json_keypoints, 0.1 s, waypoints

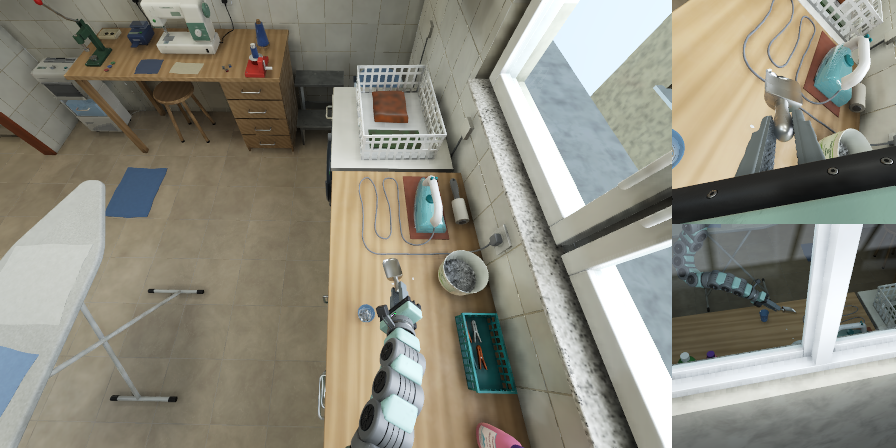R 536 -30 171, 75 25 -61, 66 -29 69, 21. Base. Camera 274 34 974, 39 24 -89, 53 -85 0
{"arm": {"points": [446.4, -60.2, 243.9, 522.8, -24.0, 156.3, 549.9, -35.9, 184.7]}, "base": [0.0, 0.0, 0.000]}

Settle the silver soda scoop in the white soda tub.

{"arm": {"points": [445.7, -60.6, 243.6, 529.1, -26.5, 163.7, 542.5, -32.3, 177.8]}, "base": [0.7, 0.0, 0.000]}
